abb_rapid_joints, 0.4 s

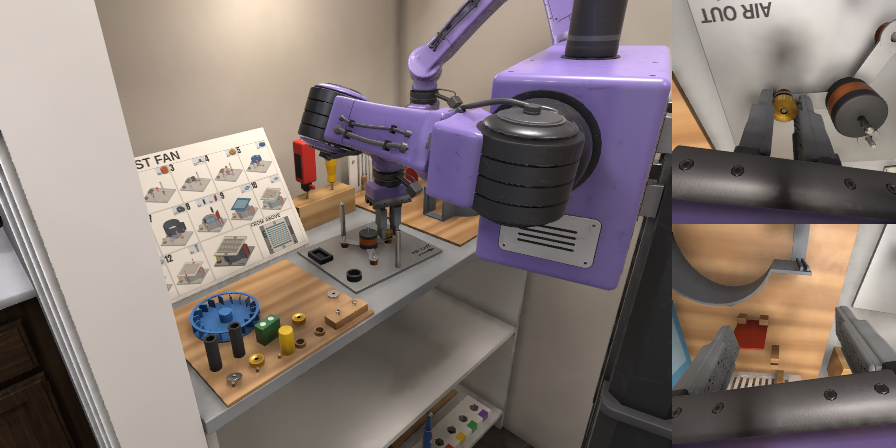R joints 161 24 -9 117 -16 -50 19, 432 -362 172, 0 0 -100, 0 100 0, 94. L joints 94 -12 66 74 -57 -79 70, 418 -143 39, 1 0 -100, 58 82 0, 23. Torso joints 802. Base. Camera -16 702 522, 51 -74 -44, -84 -55 -5
T_ROB_R: MoveAbsJ [161.2,24.4,-8.8,116.8,-16.3,-50.2,18.5], vmax, fine, tool0;
T_ROB_R: g_MoveTo 94.0;
T_ROB_L: MoveAbsJ [93.5,-11.8,65.7,73.9,-56.9,-79.3,70.2], vmax, fine, tool0;
T_ROB_L: g_MoveTo 22.7;
Set_torso [801.6];
Set_base [0.0,0.0,0.0];

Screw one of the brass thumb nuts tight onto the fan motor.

T_ROB_R: MoveAbsJ [160.8,24.5,-8.8,116.9,-16.6,-49.7,18.5], vmax, fine, tool0;
T_ROB_L: MoveAbsJ [86.1,-9.7,73.1,73.1,-63.7,-87.8,13.3], vmax, fine, tool0;
T_ROB_L: g_MoveTo 0.2;
Set_torso [804.7];
